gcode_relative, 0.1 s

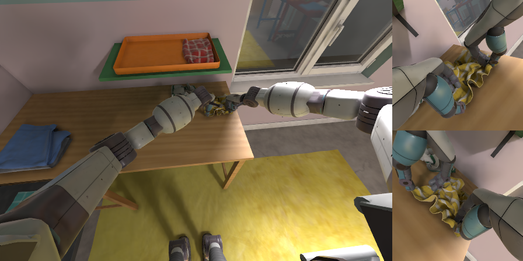R 774 -298 20, 5 2 -100, 95 31 5, 0, tips 21 53 151, 28 70 154, 6 67 153. L 767 -154 43, 4 -2 -100, -93 36 -4, 40, tips 22 -28 153, 30 -89 154, 6 -89 154. Base. Head -6 54. Camera 114 -7 748, 58 -6 -81, -10 -100 0

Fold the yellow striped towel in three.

T2 G91 G1 X0.7 Y0.7 Z-2.9 A0.0 B0.0 C0.9 S27.8
